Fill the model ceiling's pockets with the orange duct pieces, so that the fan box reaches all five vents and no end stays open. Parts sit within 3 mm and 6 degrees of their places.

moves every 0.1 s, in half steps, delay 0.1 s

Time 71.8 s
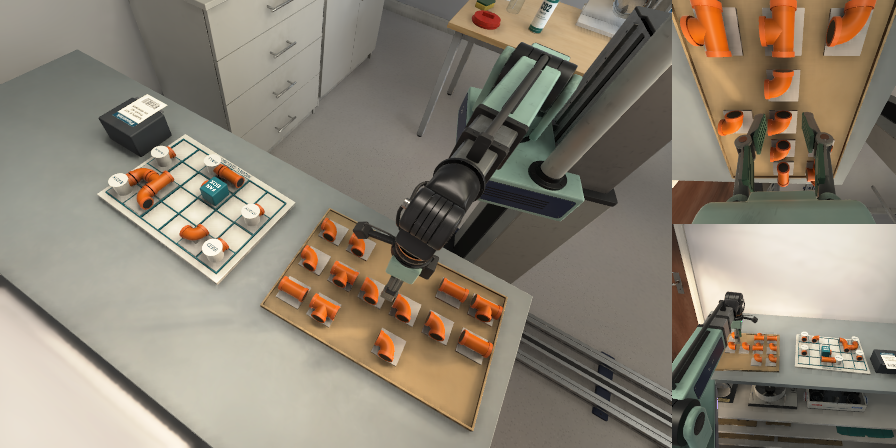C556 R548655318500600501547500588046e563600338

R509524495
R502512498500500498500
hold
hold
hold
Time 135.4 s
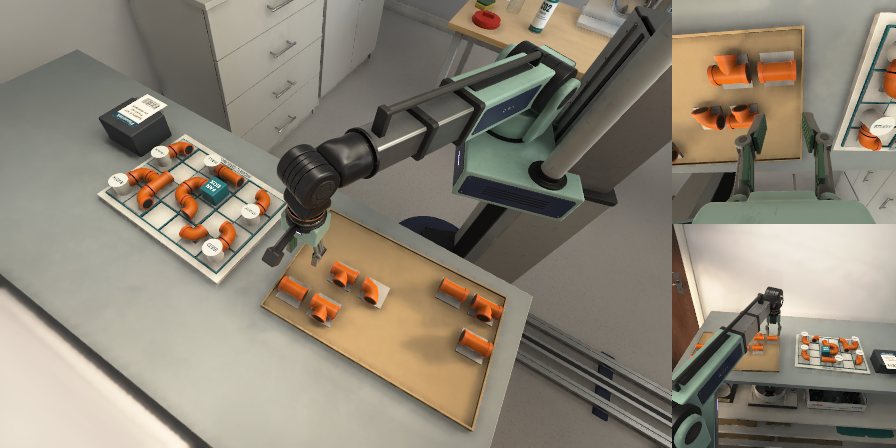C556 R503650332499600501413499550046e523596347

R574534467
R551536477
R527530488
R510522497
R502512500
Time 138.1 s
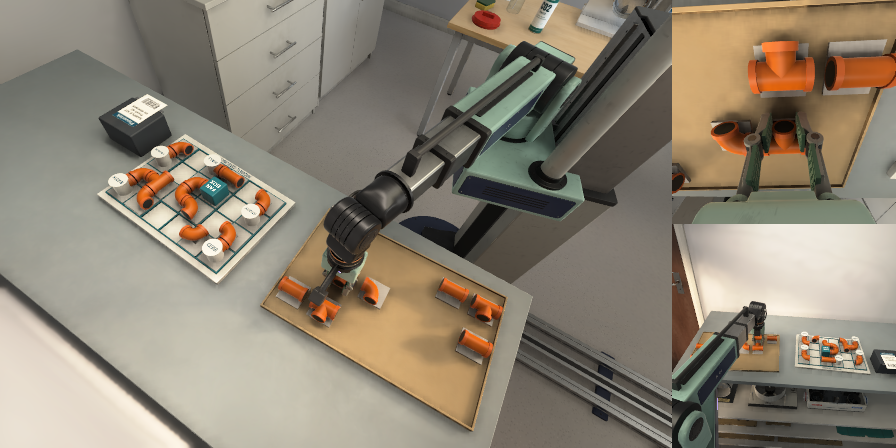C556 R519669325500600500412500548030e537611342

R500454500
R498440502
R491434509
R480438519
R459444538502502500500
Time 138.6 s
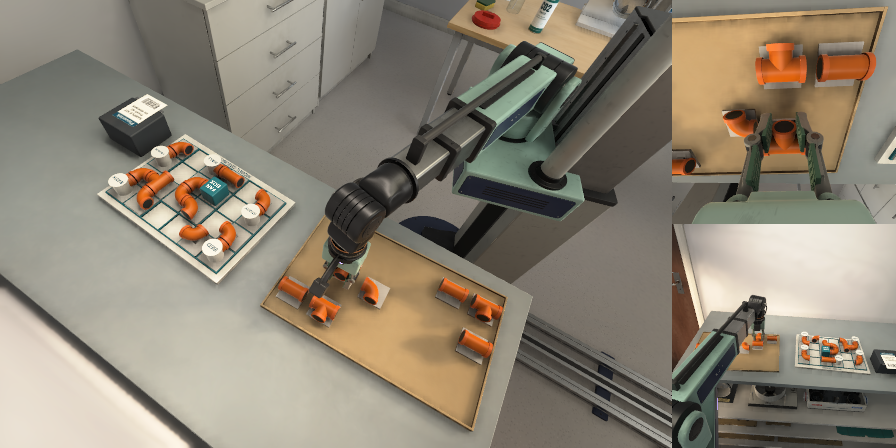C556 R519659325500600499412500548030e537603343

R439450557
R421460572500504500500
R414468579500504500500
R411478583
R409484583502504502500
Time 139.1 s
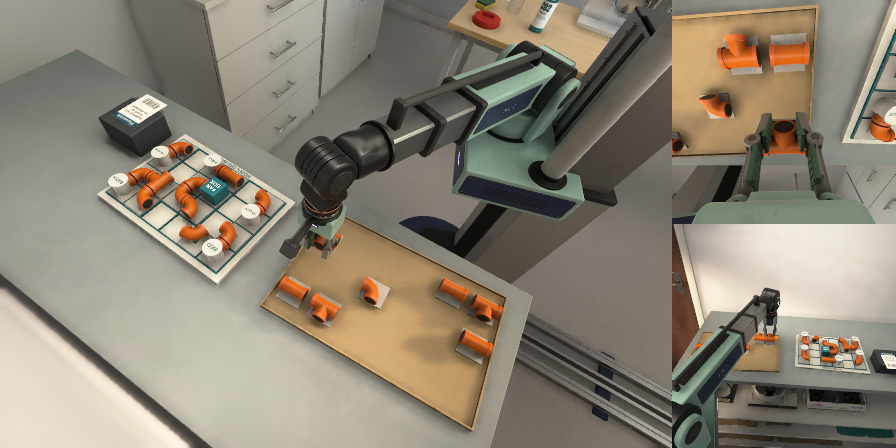C556 R503648340501600499414501550030e521593356

R407490584502504502500
R407492584500506502500
R409496585
R409500585500504500500
R409506583502504500500
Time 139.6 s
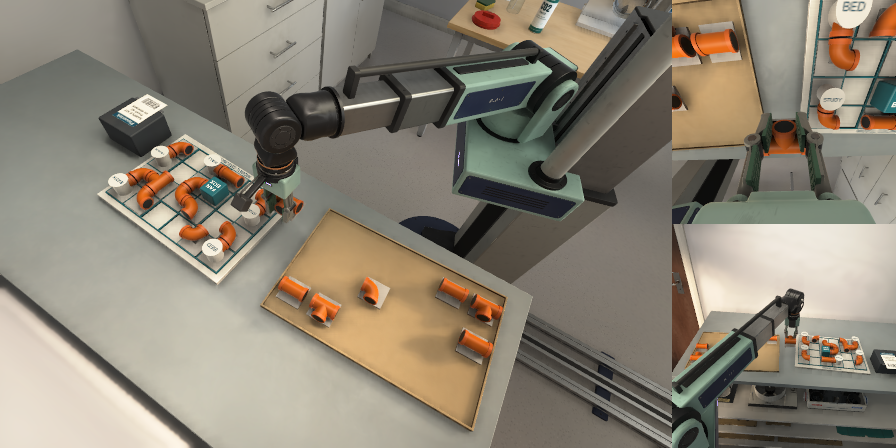C556 R484646357500600499415500553030e506592369

R408510581502504500500
R416516576502504502500
R427520569500504502500
R447528552
R465530535
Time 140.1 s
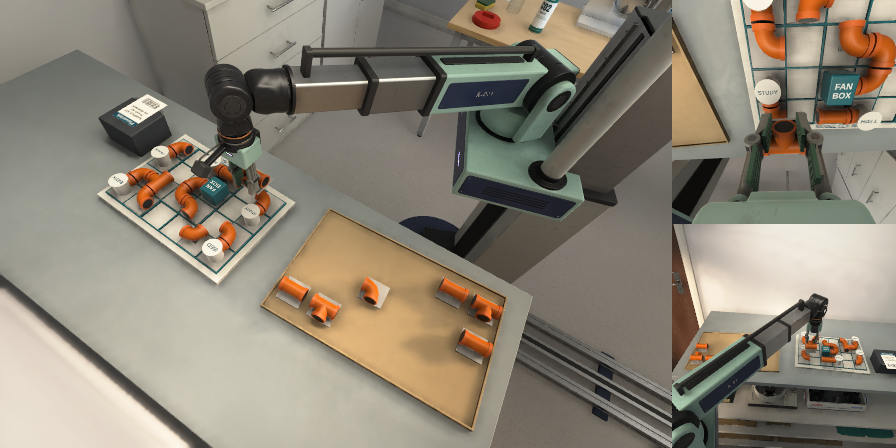C556 R463649376500600500417500556030e486595385

R480526517
R491518505
R498510500
hold
R502502500
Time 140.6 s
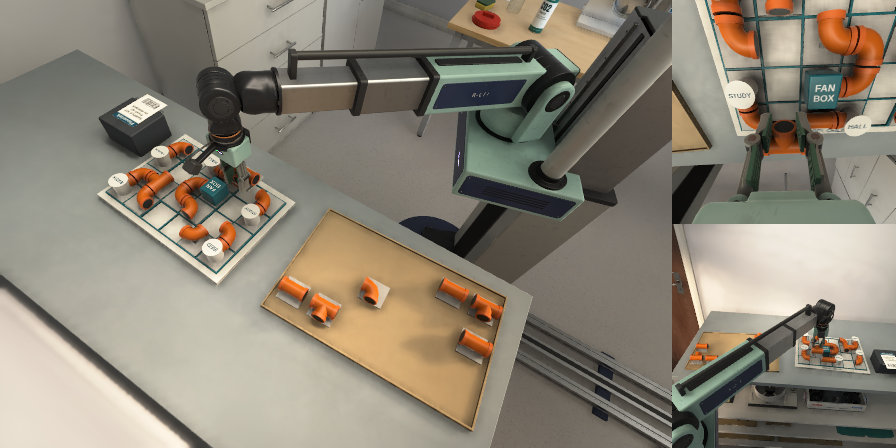C556 R459653379500600500417500556030e483598387

hold
hold
R500510500
R500520500500502500500
R500534500
R500542500
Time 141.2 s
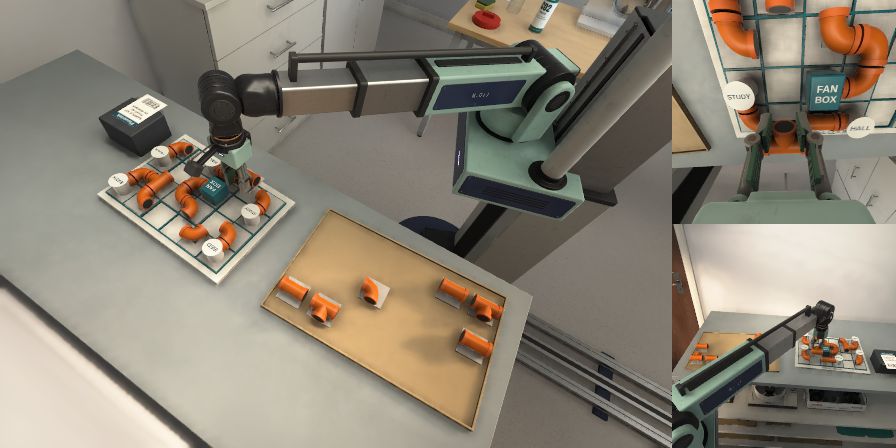C556 R460656379500600500417500556030e484601387

R500544500
R502542500
R500532500
R500524500
R500516500
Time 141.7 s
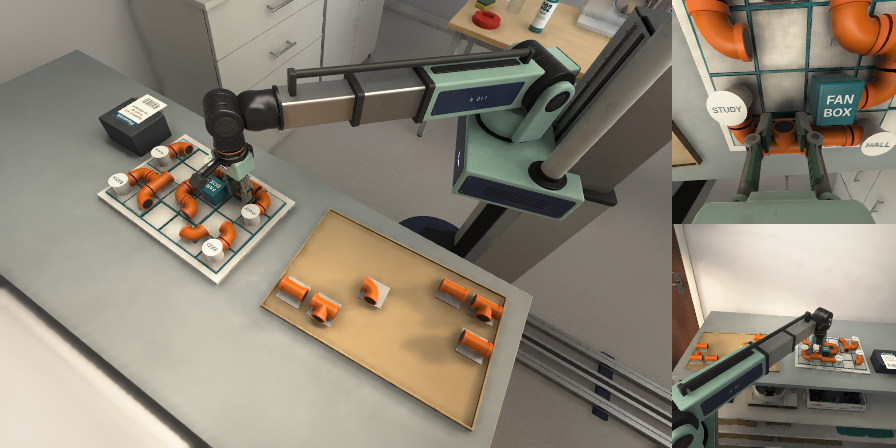C556 R460665379500600500418500557030e484608387

R500510500
hold
R500502500
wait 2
R500502500500500500510
R500502500500500500509
hold
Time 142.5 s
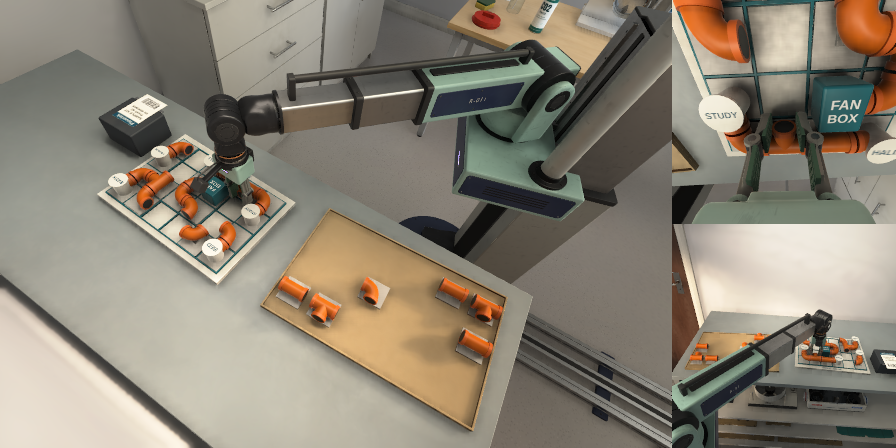C556 R460667379500600500418500557030e484610387

hold
hold
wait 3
R500488500
R500474500
R500454500
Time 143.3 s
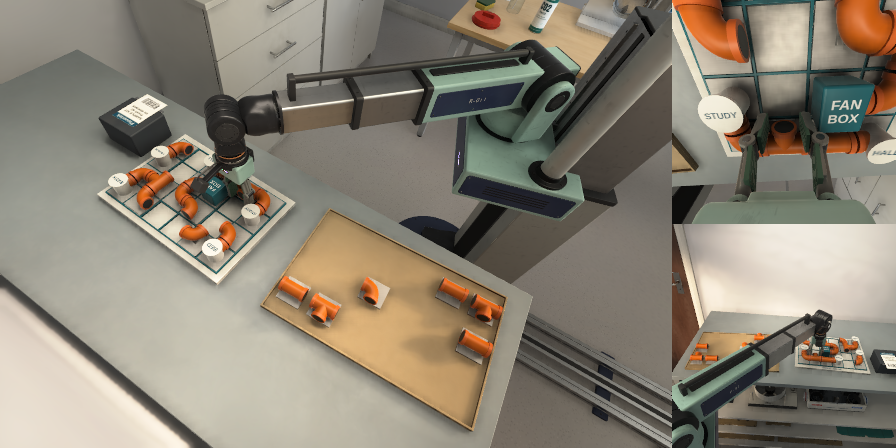C556 R460666379500600500418500557039e484608387

R502442500
R509442495500496500500
R523448489500492500507
R548460479500486500500
R570466468500478500500
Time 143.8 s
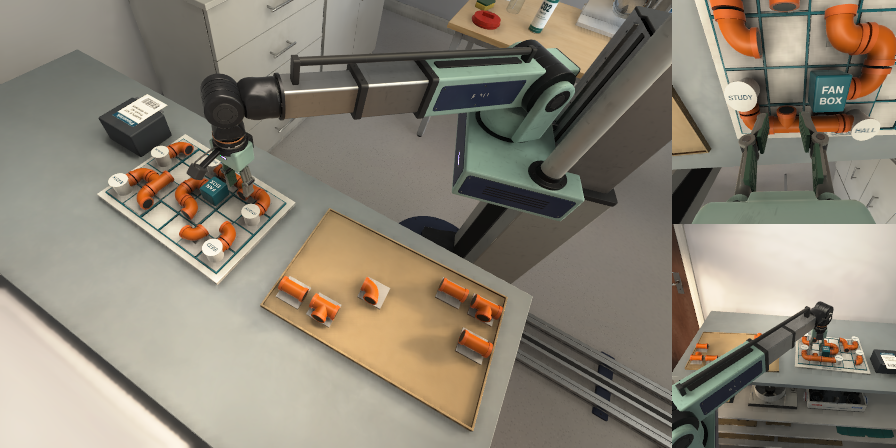C556 R461655379500600500416500555039e485600386

R591472459500470498500
R604476451500466500500
R612480448500464500500
R616484445500462500500
R616488445500462498500
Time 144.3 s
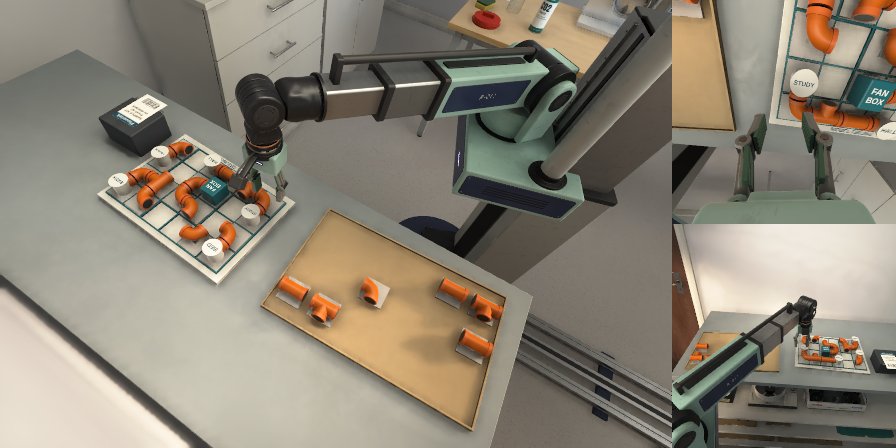C556 R481648369499600500406499535046e505594379

R616490445500462498500
R616492445500462498500
R616492445500462500500
R616494445500462500500
R616496447500462498500
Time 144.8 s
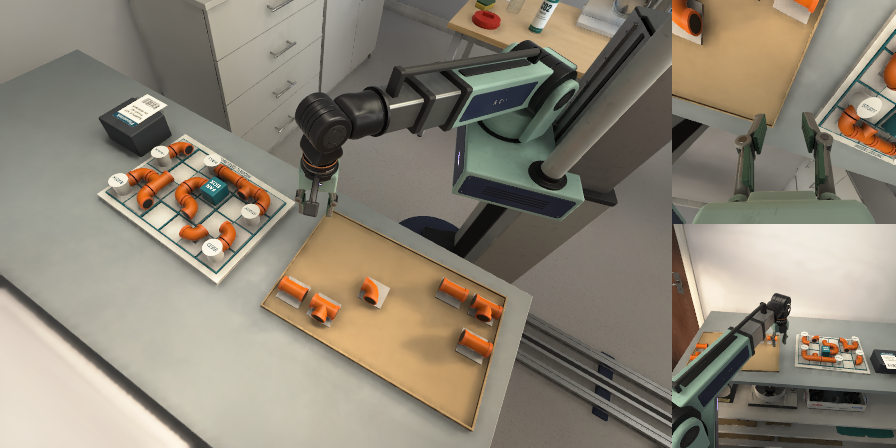C556 R510646356499600500400499502046e534592368

R616498447500462498500
R616500445500462498500
R616500445498462500500
R616500445498462498500
R616502445500462498500
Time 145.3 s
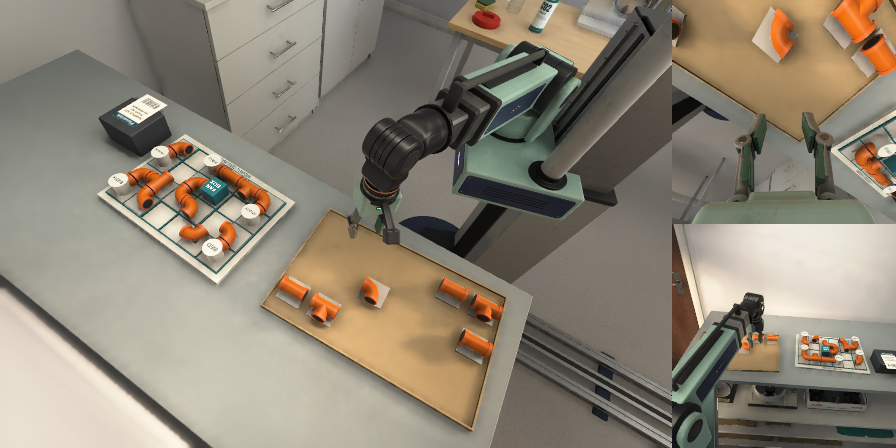C556 R534646345499600501403500475046e553592361

R616504445500462498500
R616506445500462498500
R616506447498462498500
R614506446500462498500
R614508446500464500500
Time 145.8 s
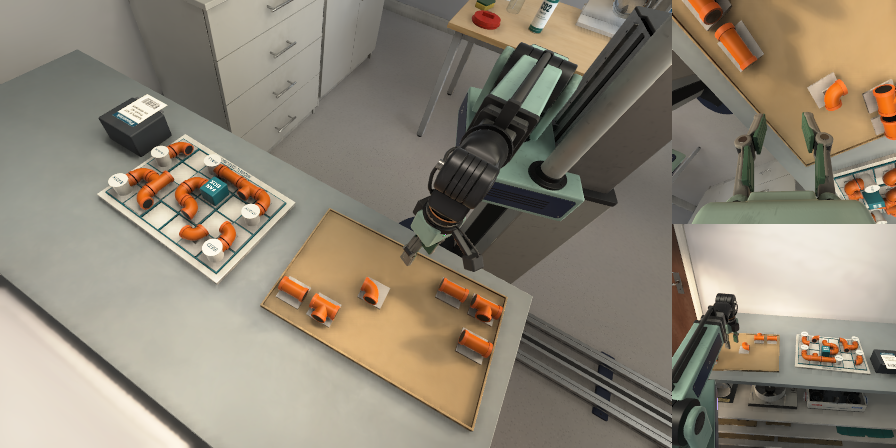C556 R563647331500600500416500445046e579593351

R616512445500464498500
R616514445498462498500
R614516446498462498500
R612520446500462498500
R604526451500466498500
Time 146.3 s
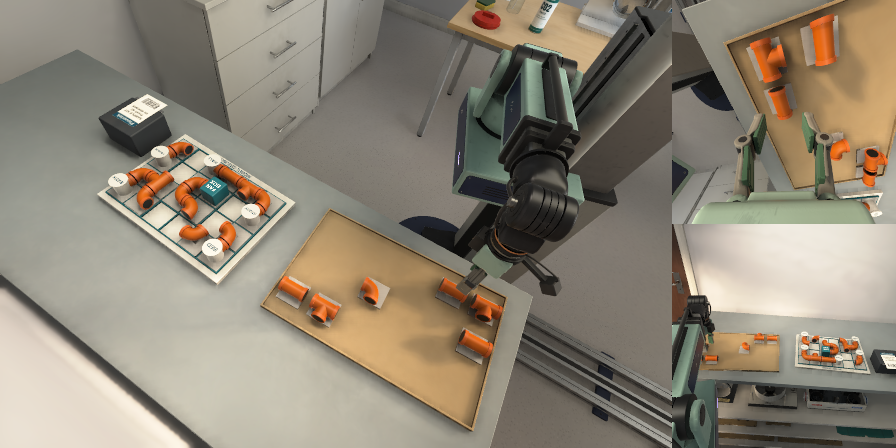C556 R590649319499600500436500423046e600596341

R593530455500470498500
R570534466500478498500
R545536476500486498500
R523530489500492498500
R509522495
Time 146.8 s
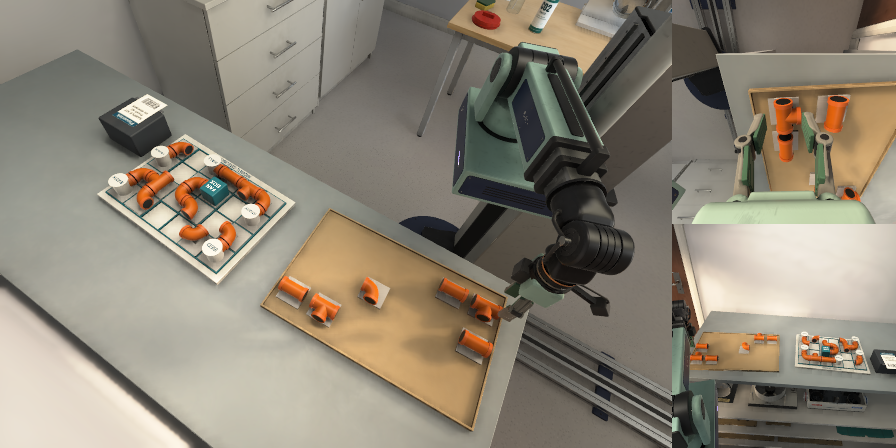C556 R606656311500600501451500413046e611601335

R502512500
hold
hold
hold
R500508500
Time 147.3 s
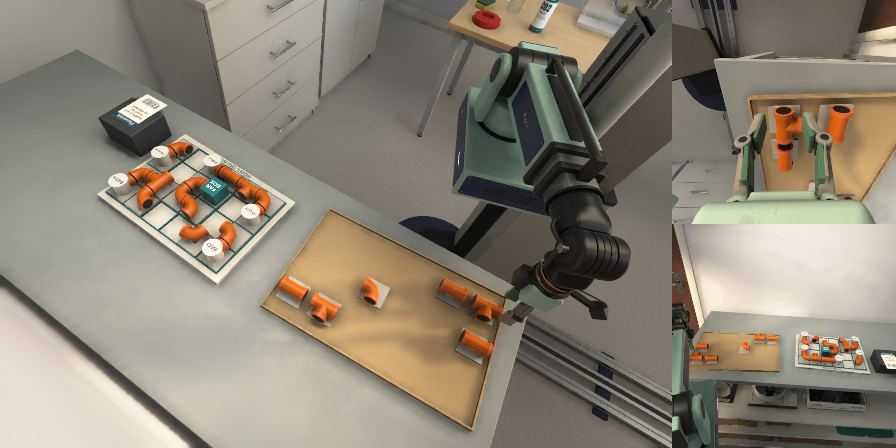C556 R607659311500600500453501412046e612603335

R502518500498502500500
R502530502
R502536502
R500536502
R500532500
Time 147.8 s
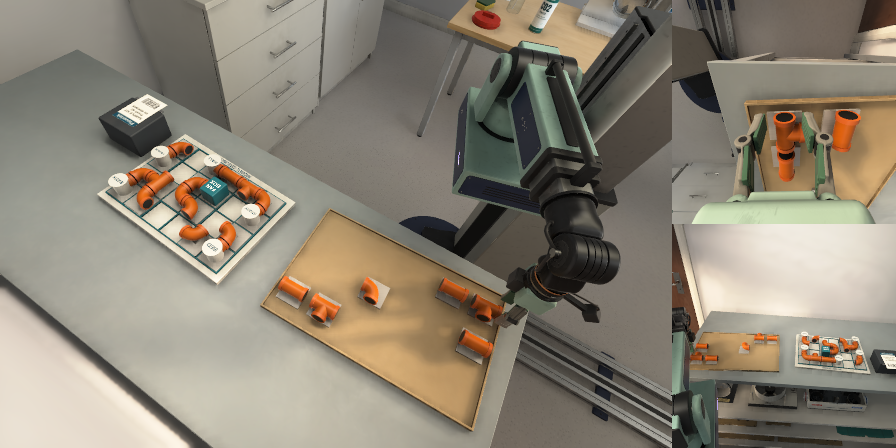C556 R607665311500600500452500412046e612608336

R500524500
R500516500
R500510500
hold
hold
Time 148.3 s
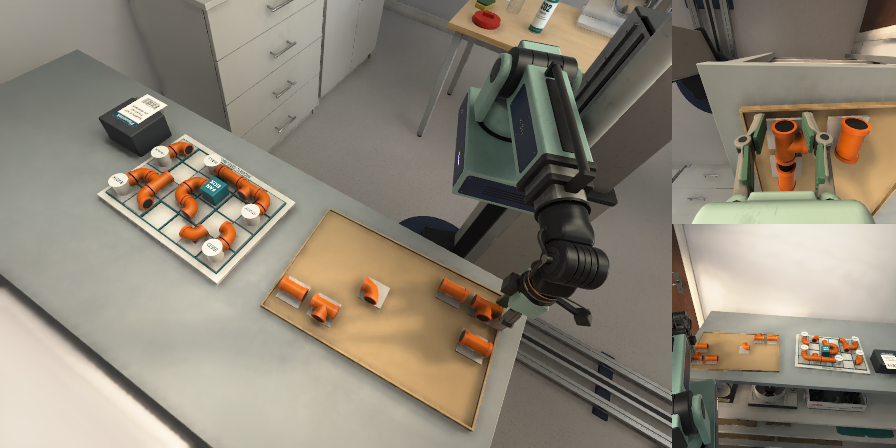C556 R607669311500600500452500412046e612611336

R500500500500500500472
hold
hold
hold
hold
hold
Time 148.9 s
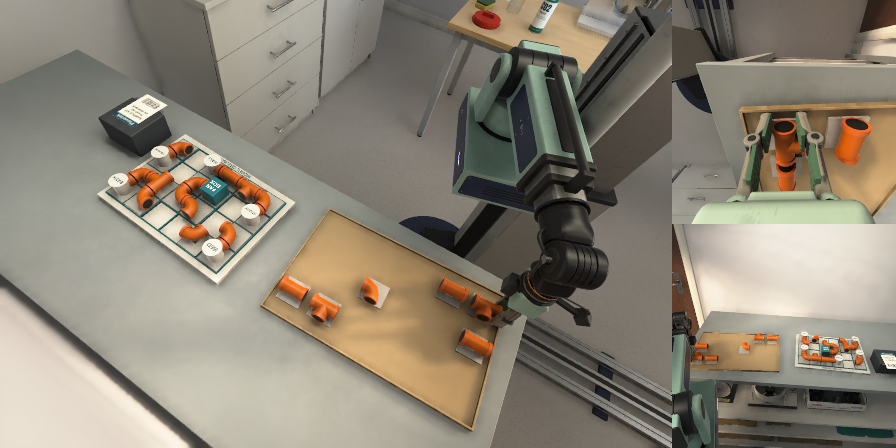C556 R607669311500600500452500412030e612611336

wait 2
R500488500
R500474500
R500454500
R498440500500502500500
R484436504502508500500
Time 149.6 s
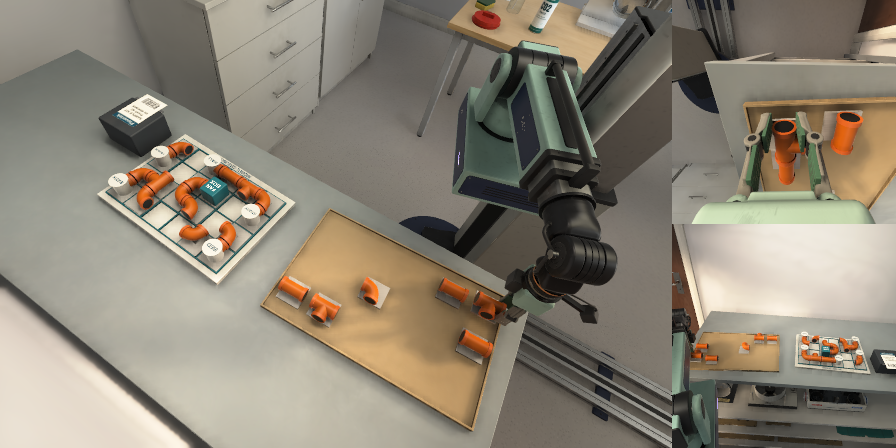C556 R607662311500600499452500412030e612605336

R467440509500516500500
R445452514500528500500
R428460520500536502500
R416468524502542502500
R411474525502544502500
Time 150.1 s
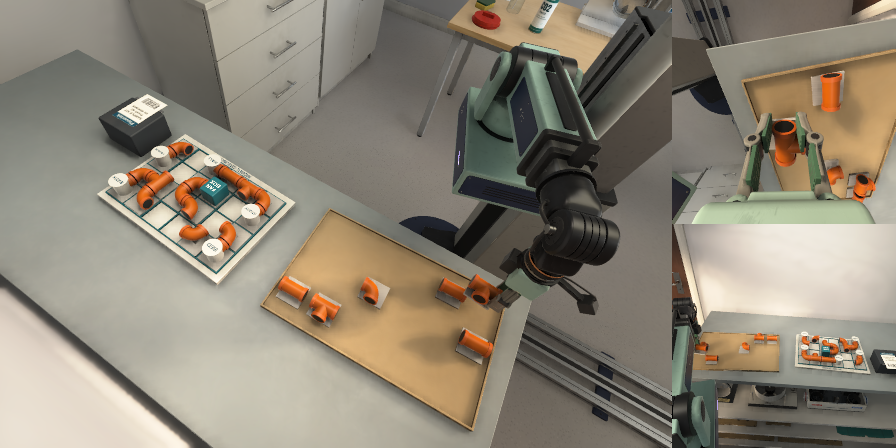C556 R595651314500600500434500425030e602596338

R411478525500544500500
R409480525500544500500
R409484525500546502500
R409486525500546502500
R411488525500544502500
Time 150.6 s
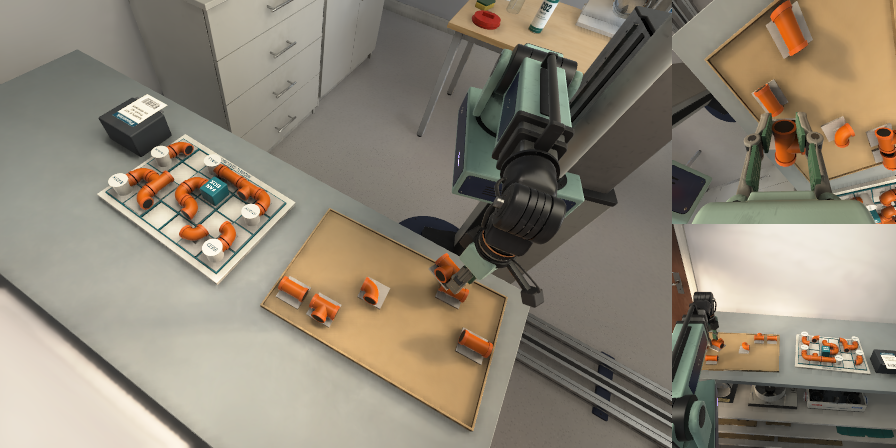C556 R574646320500600500412500453030e585593342

R411488525500544500500
R409488525500544500500
R409490525502546502500
R409492525502546502500
R411494525502546502500
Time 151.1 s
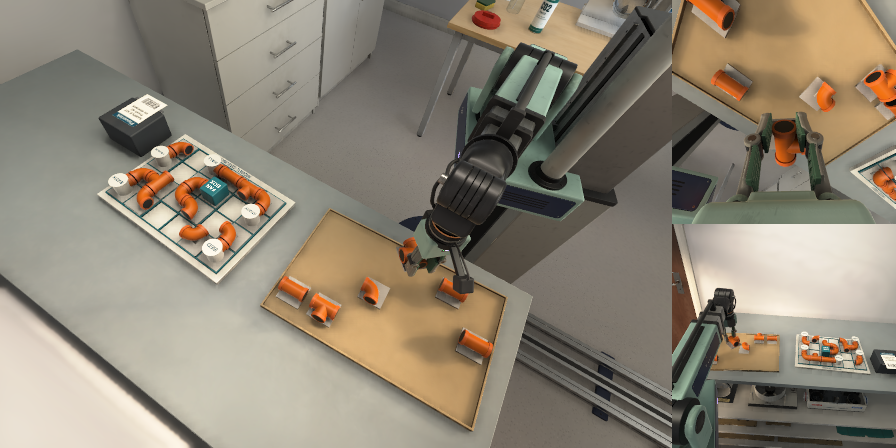C556 R556644325500600500401500483030e571591345

R411494525500544500500
R411494525500544500500
R409494525500544502500
R409494525500546502500
R409496525500546502500
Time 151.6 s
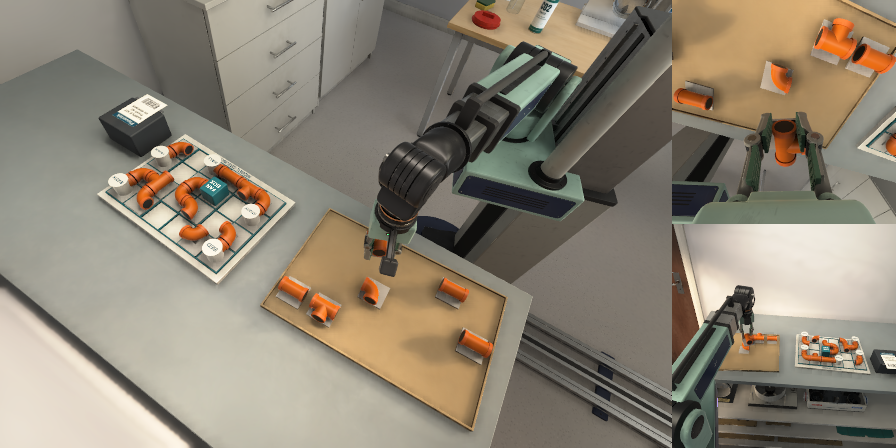C556 R533643331500600500402500522030e550589349

R409496525500546500500
R409498525500544500500
R409498525500544500500
R411498525500544502500
R411498525502544502500
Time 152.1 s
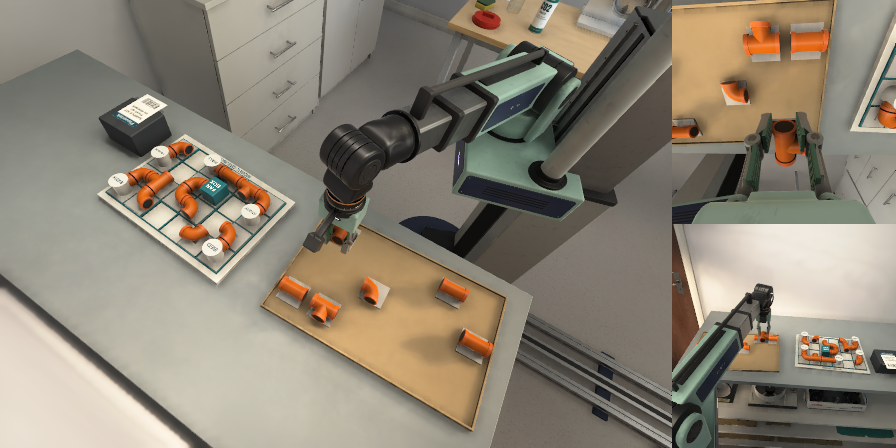C556 R514642336500600499414501552030e535589352

R411498525502546500500
R409498525500546500500
R409500525500546500500
R409500525500544502500
R409502525500544502500
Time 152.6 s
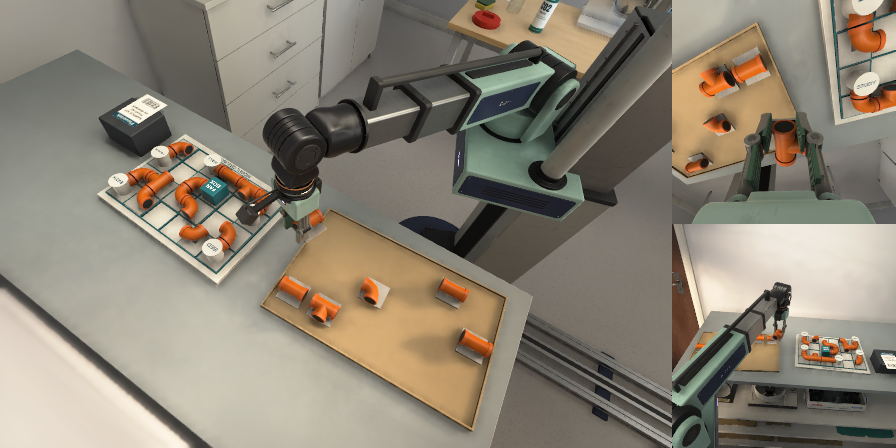C556 R491642342500600500441500581030e512588356

R408502523500544500500
R409502525500546500500
R409502525500546500500
R411504525500544502500
R411504525500544502500
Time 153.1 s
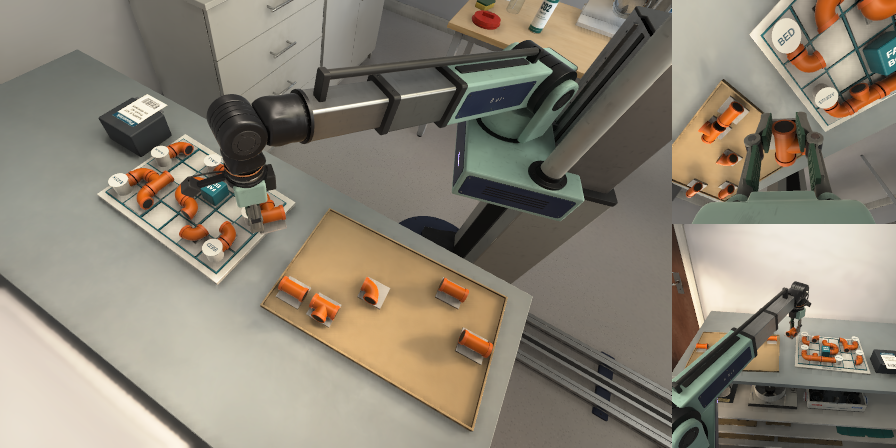C556 R473642347500600500470500595030e496588359

R411506525502544500500
R409506525500546500500
R409506525500546500500
R409508525500544500500
R409510525500544500500
